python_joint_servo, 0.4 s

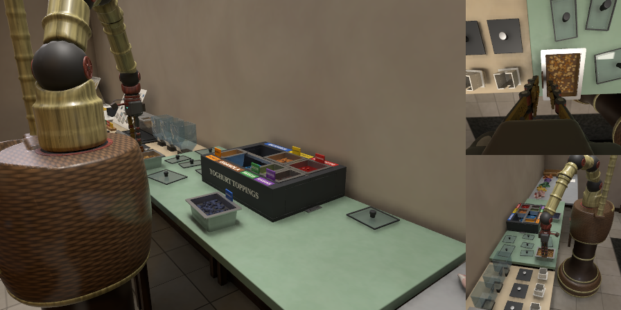R joints -58 34 33 75 0 38 59, 373 546 108, 0 1 -100, -1 -100 -1, 20. Torso joints 324. Base. Camera -120 -944 491, 53 80 -29, 83 -56 -3
arm.servo_j([-1.010, 0.597, 0.573, 1.304, 0.002, 0.656, 1.021])
arm.gripper.move(0.020)
torso.move(0.324)
base.move(0.000, 0.000, 0.000)

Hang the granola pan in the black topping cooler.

arm.servo_j([-1.007, 0.646, 0.576, 1.272, -0.009, 0.643, 1.027])
arm.gripper.move(0.023)
